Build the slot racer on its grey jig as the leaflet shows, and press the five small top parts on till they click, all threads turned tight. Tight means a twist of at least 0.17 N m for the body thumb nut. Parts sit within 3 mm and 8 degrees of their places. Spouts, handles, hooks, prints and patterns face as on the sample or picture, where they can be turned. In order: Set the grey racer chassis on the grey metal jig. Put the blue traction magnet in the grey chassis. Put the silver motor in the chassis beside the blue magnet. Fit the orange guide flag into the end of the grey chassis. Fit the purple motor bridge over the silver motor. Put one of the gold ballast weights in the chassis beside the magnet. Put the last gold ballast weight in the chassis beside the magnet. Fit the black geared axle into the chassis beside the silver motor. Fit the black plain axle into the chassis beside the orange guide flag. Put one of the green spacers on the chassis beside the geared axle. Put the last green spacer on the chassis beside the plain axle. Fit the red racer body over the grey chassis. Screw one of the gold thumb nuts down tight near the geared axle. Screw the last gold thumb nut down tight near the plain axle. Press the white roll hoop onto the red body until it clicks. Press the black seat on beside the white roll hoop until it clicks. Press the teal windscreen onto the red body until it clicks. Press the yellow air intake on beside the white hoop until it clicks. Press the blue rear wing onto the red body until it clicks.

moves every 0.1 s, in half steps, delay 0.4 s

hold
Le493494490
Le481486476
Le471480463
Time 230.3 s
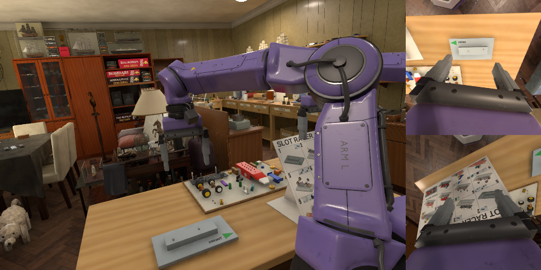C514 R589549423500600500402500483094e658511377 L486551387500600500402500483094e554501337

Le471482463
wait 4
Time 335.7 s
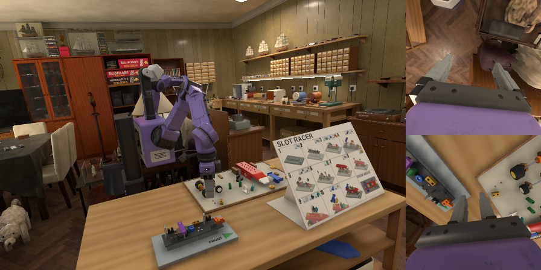C514 R499598432500600500501500600029e486508506 L462551709500600500460500592094e422497635

R519506531500456500500e506498522
R520508532500454500500e510500524
R518508532500456500500e509500522
R519508531500456500500
R518508532500456500500
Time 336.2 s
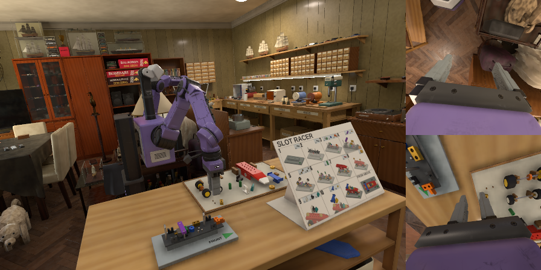C514 R504600439500600500466500594029e484506510 L462551709500600500460500592094e422497635

R516506528500454500500
R514504524500454500500
R511504517501456502500e503500510
R509504514500458500500e510504511
R511506517500466500500e509504514
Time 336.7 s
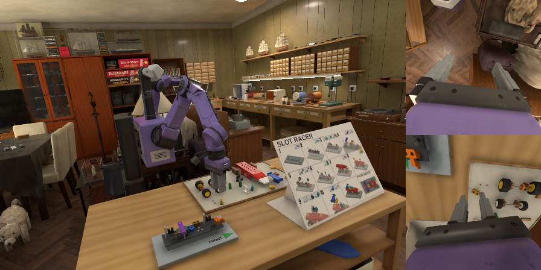C514 R508602446500600499436500577029e485505515 L462551709500600500460500592094e422497635

R513512523502478499500e503502512
R513518523500490500500e505504506
R508522516500496500500e508504503
R504516509
R502510504
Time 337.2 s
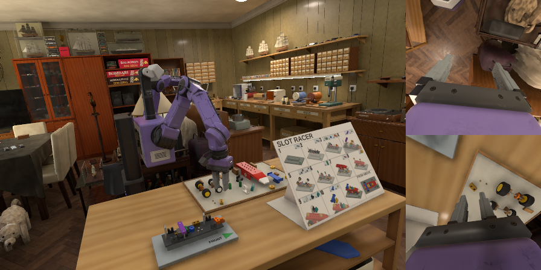C514 R511603450500600499415500553029e485504517 L462551709500600500460500592094e422497635

hold
hold
hold
R499500498500508500500
R500502496500518500500
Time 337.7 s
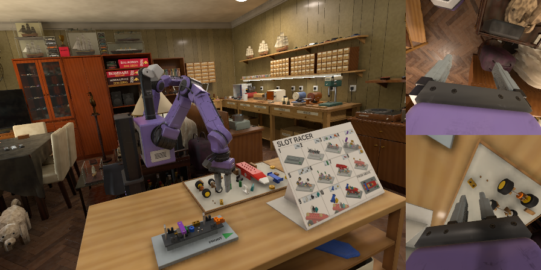C514 R512606453500600499413500550029e486505518 L462551709500600500460500592094e422497635

R499506494500530500500
R499508494500538500500
R499508494500542500500
R499506494500544500500
R499508494500544500500
R498508492500544500500e518514505
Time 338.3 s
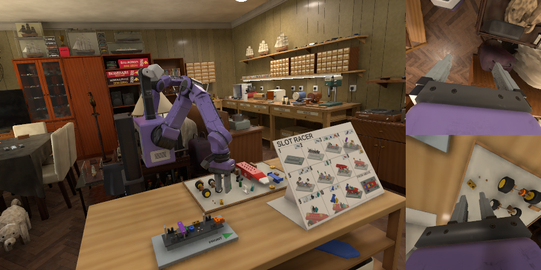C514 R512607452500600500420500560029e487506518 L462551709500600500460500592094e422497635

R497508493500544500500e520516504
R497508493500544500500e517514503
R497508495500544500500e515512499
R499508494500544500500e515512499
R498508492500544500500e515512499
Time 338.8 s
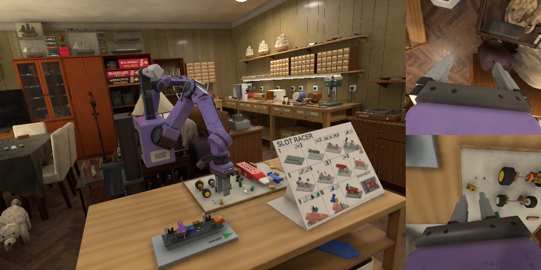C514 R512609451499600500445500584029e490508518 L462551709500600500460500592094e422497635

R498508492500544500500e513512500
R497506495500544500500e512510501
R498508496500540500500
R498516496500530500500
R500526496499518498500
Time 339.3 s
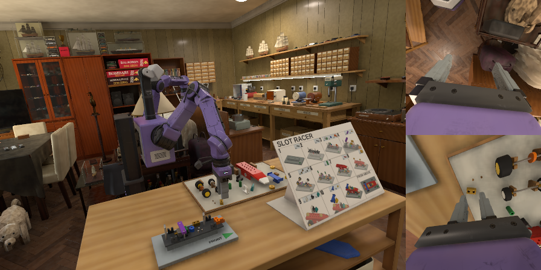C514 R511611449499600500477500597029e494511518 L462551709500600500460500592094e422497635

R500530496
R499526498
hold
hold
hold
